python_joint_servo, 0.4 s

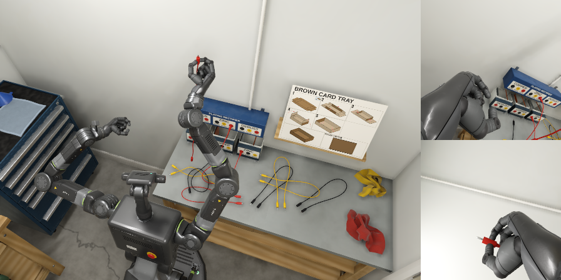R joints 157 19 -75 58 -130 57 -27, 472 -105 873, 61 61 50, 71 -71 0, 1, tips 19 35 106, 19 56 107, 6 45 62, -10 43 56, -22 42 51. L joints 142 88 -92 123 -78 55 -93, 429 261 372, 31 -85 -42, -94 -34 0, 10, tips 17 -29 107, 18 -65 108, 6 -43 74, -10 -40 66, -21 -39 60. Torso joints 195. Base. Camera -362 -449 1602, 56 20 -81, 32 -95 -1
right.servo_j([2.743, 0.337, -1.312, 1.013, -2.275, 1.001, -0.465])
right.gripper.move(0.001)
right.move_thumb(0.019, 0.035, 0.106)
right.move_index(0.019, 0.056, 0.107)
right.move_middle(0.006, 0.045, 0.062)
right.move_ring(-0.010, 0.043, 0.056)
right.move_little(-0.022, 0.042, 0.051)
left.servo_j([2.480, 1.541, -1.601, 2.142, -1.353, 0.953, -1.621])
left.gripper.move(0.010)
left.move_thumb(0.017, -0.029, 0.107)
left.move_index(0.018, -0.065, 0.108)
left.move_middle(0.006, -0.043, 0.074)
left.move_ring(-0.010, -0.040, 0.066)
left.move_little(-0.021, -0.039, 0.060)
torso.move(0.195)
base.move(0.000, 0.000, 0.000)

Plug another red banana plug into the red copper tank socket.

right.servo_j([2.743, 0.336, -1.312, 1.012, -2.275, 1.001, -0.465])
right.gripper.move(0.000)
right.move_thumb(0.021, 0.051, 0.097)
right.move_index(0.021, 0.042, 0.098)
right.move_little(-0.021, 0.042, 0.051)
left.move_index(0.018, -0.064, 0.108)
left.move_middle(0.006, -0.044, 0.074)
left.move_ring(-0.010, -0.040, 0.065)
left.move_little(-0.021, -0.039, 0.059)
